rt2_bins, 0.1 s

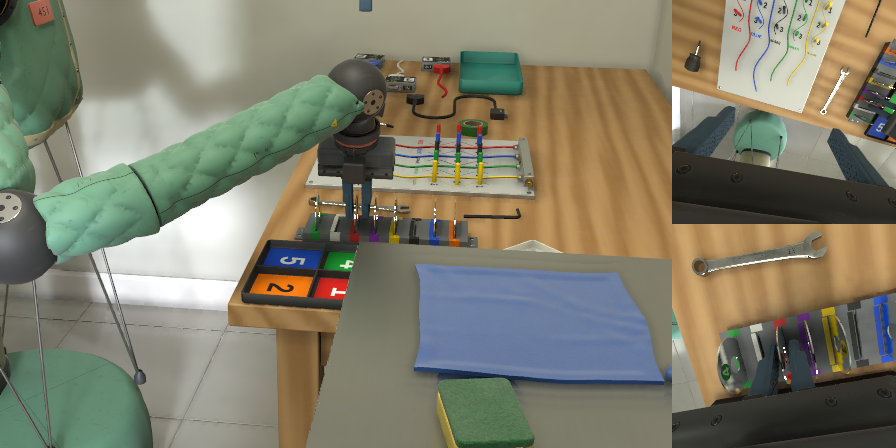R 741 -368 48, 2 26 -97, 100 -7 0, 14. L 741 -75 318, 0 0 -100, 0 -100 0, 110. Camera 789 -1730 606, -5 92 -39, 100 6 1

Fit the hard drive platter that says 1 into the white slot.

0 127 128 127 128 128 128 223 128 128 128 128 128 128 0
